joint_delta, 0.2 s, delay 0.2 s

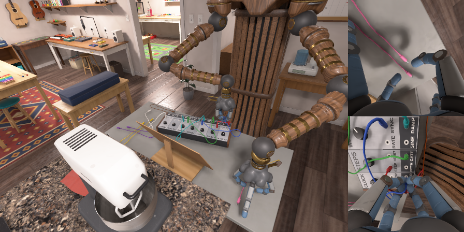R joints 33 67 -119 128 54 -83 -45, 385 -25 100, 0 0 -100, -85 53 0, 5, tips 0 -13 179, 13 1 179, 0 12 179, -12 0 178. L joints 39 69 -102 70 73 -72 -49, 774 282 59, 0 0 -100, -10 99 0, 44, tips 0 32 163, 146 0 158, 0 -32 163, -146 0 157. Torso joints 430. Base. Camera 1343 325 879, -62 -51 -59, -58 81 -9

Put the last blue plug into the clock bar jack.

R499496495494494504499495t500524484i467499475m500467475r532500476 L500500500500500500500499t500499499i501500500m500500501r501500500 B500500500
